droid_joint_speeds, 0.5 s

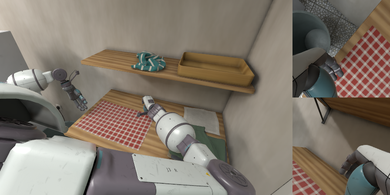R joints 59 57 -62 103 21 -16 51, 757 -200 876, 40 34 -85, 79 34 51, 63, tips 21 16 153, 29 100 155, 5 100 155. L joints 58 55 -47 105 82 -82 110, 615 202 893, -21 -84 -51, -20 -47 86, 63, tips 21 -16 153, 30 -100 154, 6 -100 155. Torso joints 503. Base. Camera 24 -452 1504, 78 26 -57, 33 -94 2

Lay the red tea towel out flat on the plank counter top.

[-0.09, -0.02, 0.12, 0.14, -0.05, -0.41, 0.14, 0.46, 0.000, 0.000, 0.000, 0.000, 0.000, 0.000, 0.000, 0.003, 0.000, 0.06, 0.00, -0.10, 0.12, -0.34, 0.02, -0.34, 0.46, -0.001, 0.003, 0.000, 0.000, 0.000, 0.000, 0.000, 0.000, 0.000, 0.000, 0.000, 0.000, 0.000]
